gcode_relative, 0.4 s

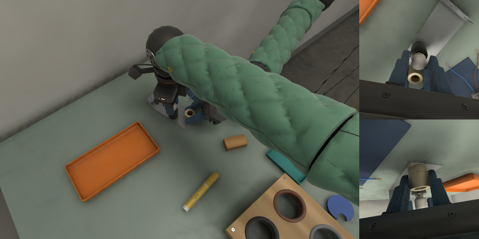R 761 80 23, 68 -8 -73, 11 99 0, 30. L 810 63 55, -1 0 -100, -40 -92 0, 30. Camera 813 428 586, -3 -51 -86, -100 9 -1

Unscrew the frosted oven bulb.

T1 G91 G1 X0.0 Y-0.2 Z0.0 A0.0 B0.0 C0.0 S0.0
T2 G91 G1 X0.2 Y-0.7 Z0.4 A-0.1 B0.0 C-0.4 S16.0
